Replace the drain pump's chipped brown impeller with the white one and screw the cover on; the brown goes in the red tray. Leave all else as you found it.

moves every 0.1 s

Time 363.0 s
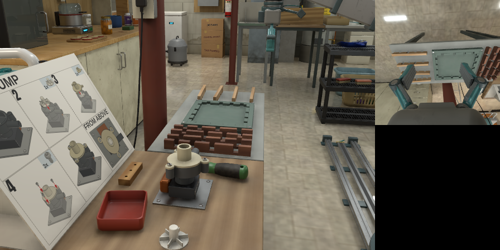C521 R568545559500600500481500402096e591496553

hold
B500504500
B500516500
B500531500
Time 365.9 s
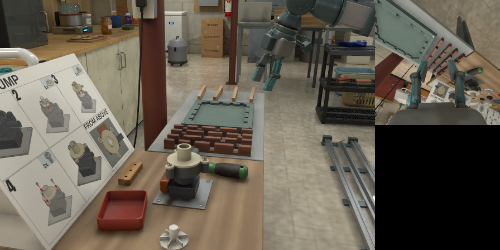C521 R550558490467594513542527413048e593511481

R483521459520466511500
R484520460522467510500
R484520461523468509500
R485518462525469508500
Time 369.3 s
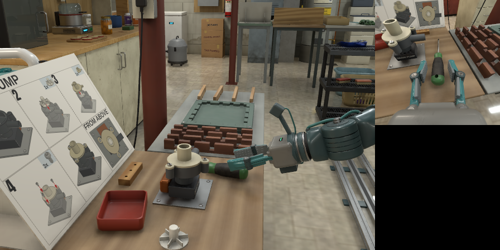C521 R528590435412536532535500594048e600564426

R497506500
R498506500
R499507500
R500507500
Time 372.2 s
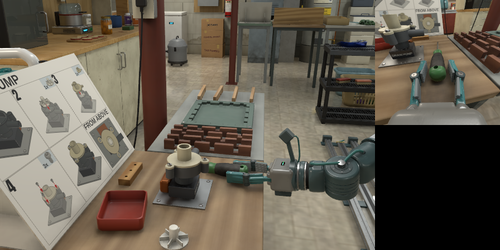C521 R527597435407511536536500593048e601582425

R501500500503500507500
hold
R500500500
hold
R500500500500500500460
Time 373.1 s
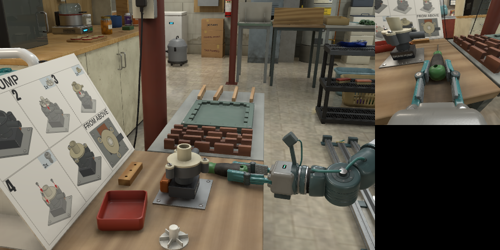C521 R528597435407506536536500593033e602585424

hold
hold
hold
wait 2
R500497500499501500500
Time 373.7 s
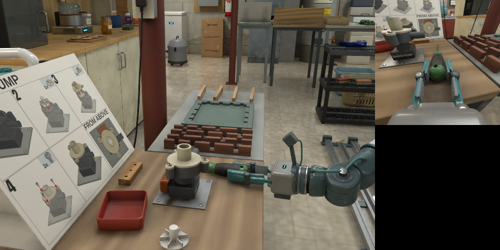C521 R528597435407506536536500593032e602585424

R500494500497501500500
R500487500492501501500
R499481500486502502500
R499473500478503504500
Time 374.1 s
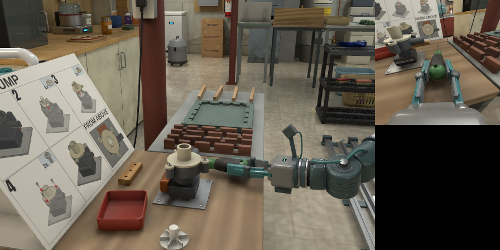C521 R527593435408509537538510592032e601581424

R499468499470505505500
R499463499462506506500
R498461498456508507500
R497460498453510508500
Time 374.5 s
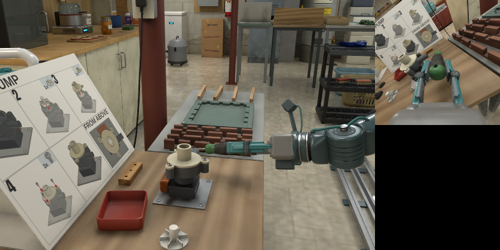C521 R527581434410521537543551575032e601566424

R496461498452512508500
R495461498452514507500
R495461499452516507500
R494461498453518506500
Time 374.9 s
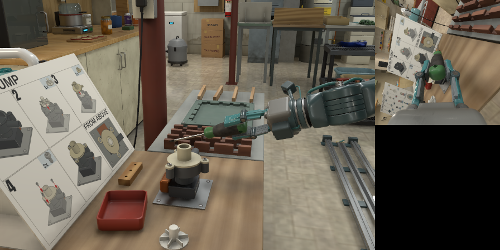C521 R525568434414536536547584527032e597548424

R493461498454519505500
R491461498455521504500
R490461498455523502500
R489461499456526501500
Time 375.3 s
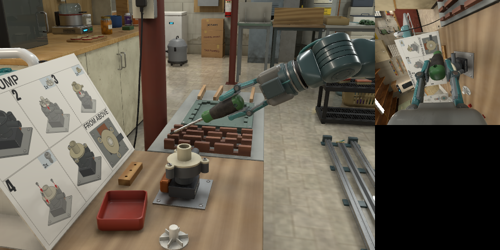C521 R522555433422553533544584469032e591530424

R487461498458527499500
R485462498459529498500
R483463498461531496500
R481464498462533494500
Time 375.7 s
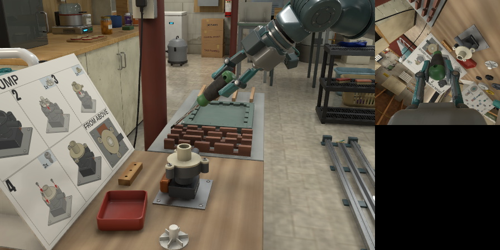C521 R517542433435571528527556422032e579510425

R479466497464534492500
R477469497467536490500
R475472497469537488500
R474477496471539486500
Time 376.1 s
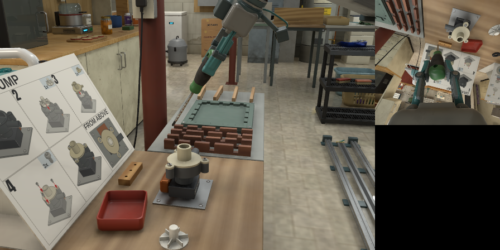C521 R510532431456587520494519402032e560492427

R472481496473540484500
R471487495477540482500
R470492495480539481500
R473496494484534482500
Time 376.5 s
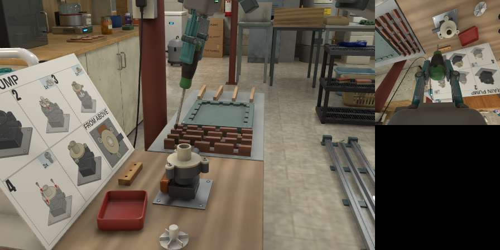C521 R500528429483598509451500413032e536480430

R477499495487529484500
R483500496491522488500
R488501498494516491500
R493501499496509495500
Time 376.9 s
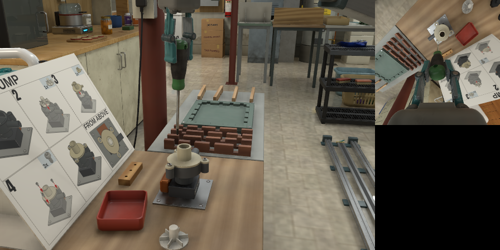C521 R494528428499600501431500428032e519478432

hold
hold
hold
R500501500500522500500
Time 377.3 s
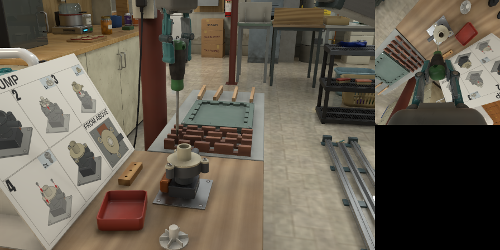C521 R494528428500600500429500430032e517479433

R500503500500544500500
R500505500500561500500
R500507500500565500500
R501509500500566500500
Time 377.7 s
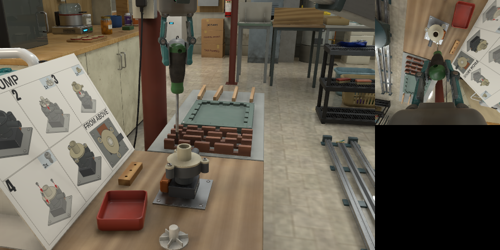C521 R494530428500600500401500489032e517480433

R501510500500567500500
R501510500500567500500
R500509500500567500500
R500507500500567500500
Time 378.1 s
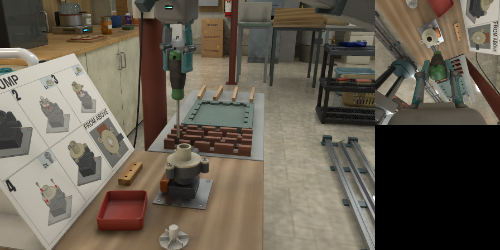C521 R494533428500600500421500561032e518483433

R500505500500563500500
R500503500500545500500
R500501500500525500500
hold
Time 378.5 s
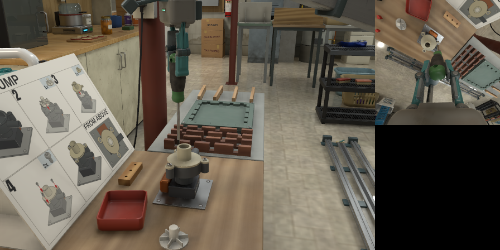C521 R494534428500600500459500591032e518484433

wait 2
R500500500
R500503500
R500510499
R500512499500487500500
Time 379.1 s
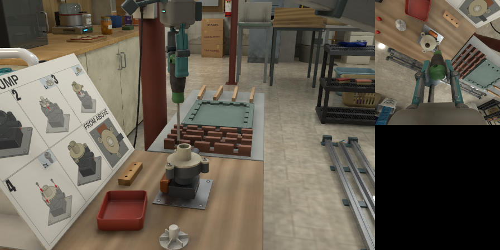C521 R494535428500600500461500592032e517485433

R500509499500465500500
R500505500500444500500
R500505500500432500500
R500505501500428500500
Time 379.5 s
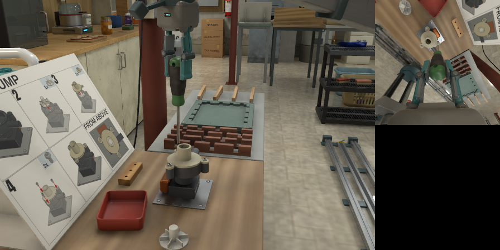C521 R494536428500600500421500561032e518486433

R500505501500427500500
R500505501500427500500
R499504501500427500500
R499504501500427500500
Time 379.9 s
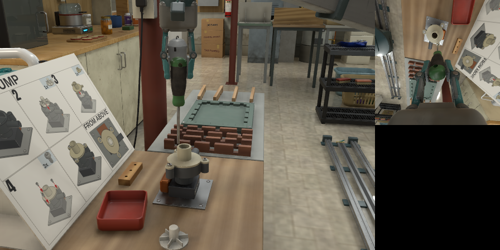C521 R495536428500600500402500482032e518486433

R499504500500427499500
R499504500500427500500
R499504500500427500500
R499504500500427500500
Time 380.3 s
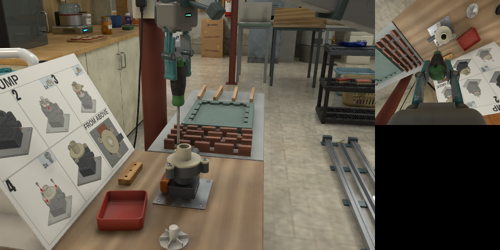C521 R494536428499600500448500414032e518486433

R499504500500427499500
R499504500500427499500
R499504500500427499500
R499504499500427499500
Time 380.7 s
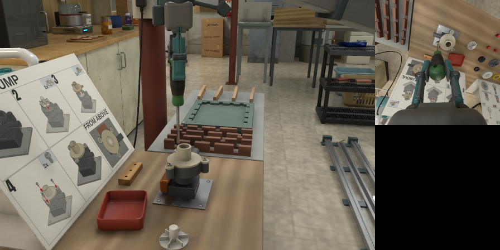C521 R494536428499600500529500404032e518486433

R499504499500427499500
R499504499500426499500
R500504499500426499500
R500504499500427499500
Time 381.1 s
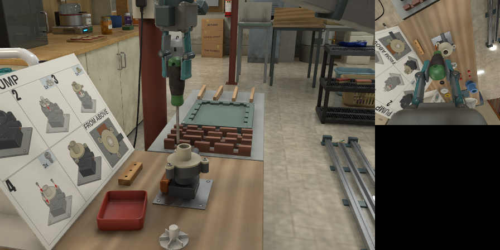C521 R494536428500600500591500459032e517486433

R500504499500427500500
R500504499500427499500
R500504499500427499500
R500504499500427499500
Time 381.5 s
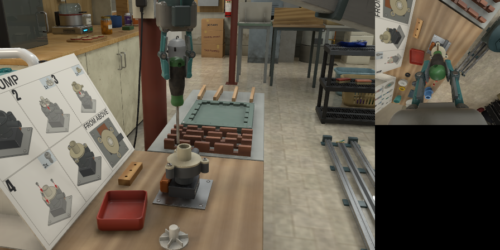C521 R494536428500600500592500540032e517486433

R501504499500427500500
R501504500500427500500
R501504500500427500500
R501504500500439499500
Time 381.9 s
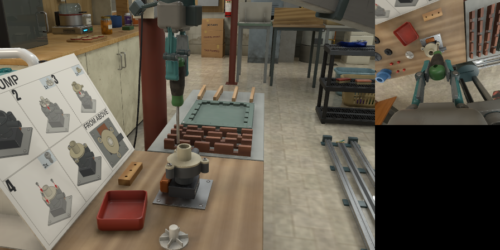C521 R494536428499600500531500595032e518486433

R500504500500462499500
hold
R500504500500495500500
hold
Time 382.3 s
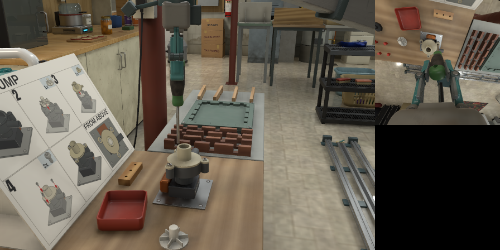C521 R494536428500600500498500600032e517486433

hold
R500499500
R499495500500504499500
R499494500500525500500
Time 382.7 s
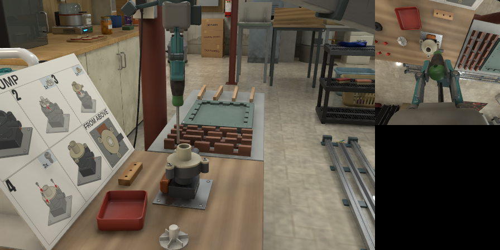C521 R494536428500600500499500600032e518486433

R500494500500548500500
R500497500500567500500
R499500500500574500500
R499500501500576500500
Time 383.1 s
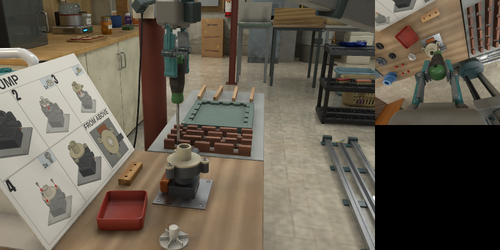C521 R494535428500600500559500581032e517485433

R499500501500576500500
R500500501500577500500
R500500501500577500500
R500500501500577500500
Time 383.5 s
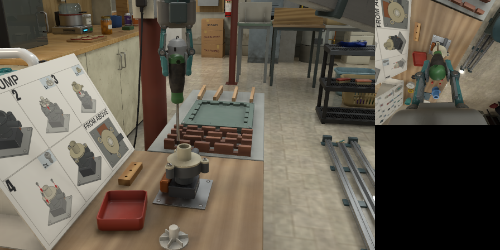C521 R494535428500600500600500505032e517485433

R500500501500577500500
R500500501500577500500
R501500500500577500500
R501499500500576500500
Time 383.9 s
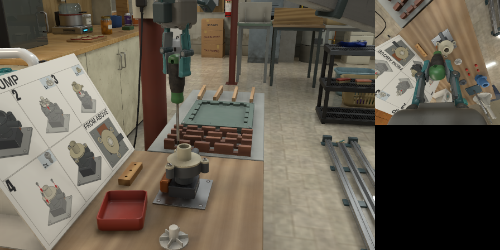C521 R494535428500600500566500425032e517485433

R501499500500576500500
R501499500500577500500
R501500500500577500500
R501500500500577500500
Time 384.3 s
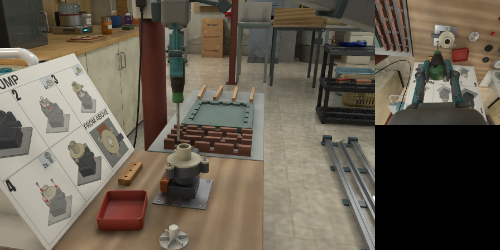C521 R494535428500600500484500401032e517485433

R501500500500577500500
R501500500500577500500
R501500499500577500500
R500500499500577501500
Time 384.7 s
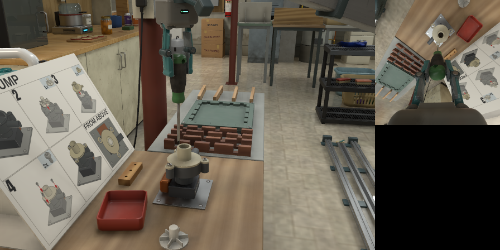C521 R494535428500600500413501451032e517485433

R500500499500573501500
R500503499500552500500
R500506500500524500500
R500507500500485500500
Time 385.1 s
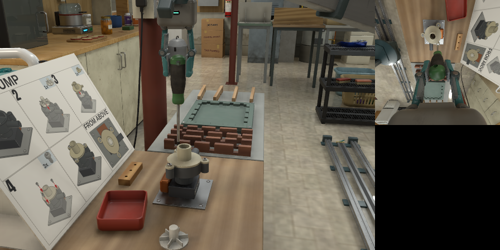C521 R494536428500600500401500514032e518485433

R500504501500454500500
R500502501500434500500
R499502501500425500500
R499502501500423500500
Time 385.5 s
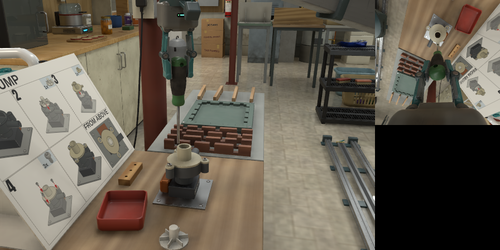C521 R494536428500600500411500455032e518486433

R499502500500422500500
R499502500500422500500
R499502500500422500500
R499502500500422500500
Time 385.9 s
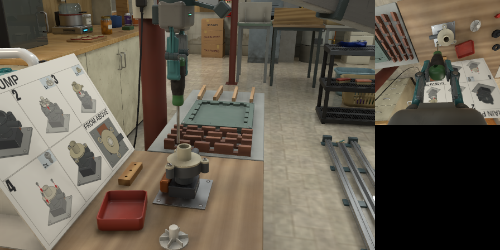C521 R494536428500600500480500402032e518486433

R499502500500422500500
R499502499500422500500
R499502499500423500500
R499502499500423500500
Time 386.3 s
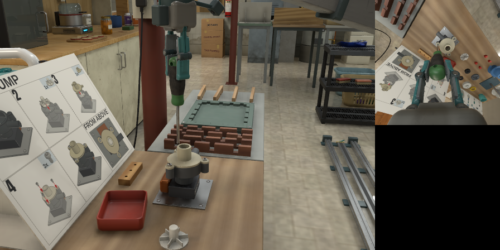C521 R494536428500600500564501423032e517486433

R499502499500422500500
R500502499500422499500
R500502499500422499500
R500502499500422500500
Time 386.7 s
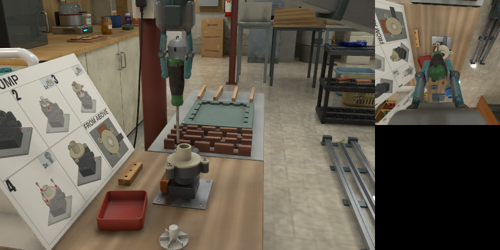C521 R494536428500600500600500501032e517486433

R501502499500422500500
R501502499500422500500
R500502499500422499500
R500502499500422499500
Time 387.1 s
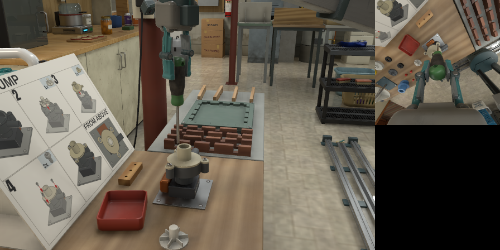C521 R494536428499600500562500579032e517486433

R501502500500427499500
R501502500500447500500
hold
hold
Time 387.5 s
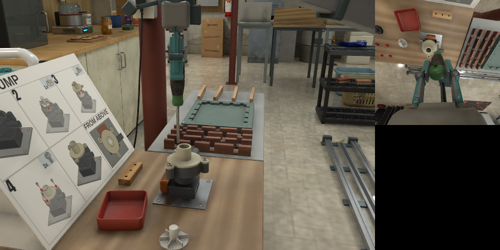C521 R494536428500600500500500600032e518486433

hold
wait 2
R500498500
R500495500500503500500
R499494500500524500500
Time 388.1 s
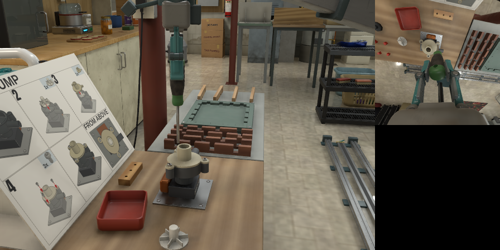C521 R494536428500600500499500600032e517486433

R499495500500548500500
R499498500500567500500
R499500500500574500500
R500500501500576500500
